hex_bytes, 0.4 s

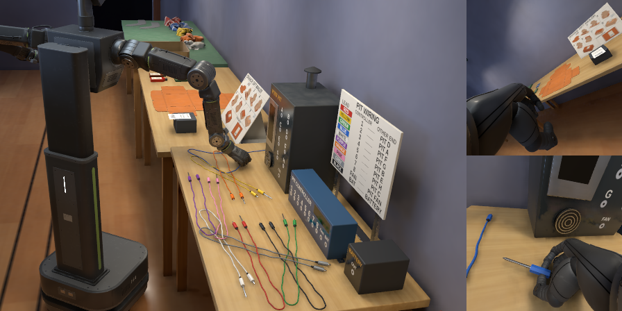R 98 990 2068, 17 86 48, 94 1 -35, 3, tips 15 27 90, 17 47 92, 5 37 55, -8 35 50, -18 35 45. L -866 746 2509, 25 94 24, -69 35 -64, 13, tips 14 -21 91, 14 -58 91, 5 -37 62, -9 -34 56, -18 -33 50. Base. Camera 994, 2 42 91, 100 -5 0

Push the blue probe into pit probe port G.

8398235B274291CA3CFFF7FB8237F27FD7EB7F48008147ED8018097F4800800800800800800800800800D5B800800800800800800800800800800800800800800800800800800
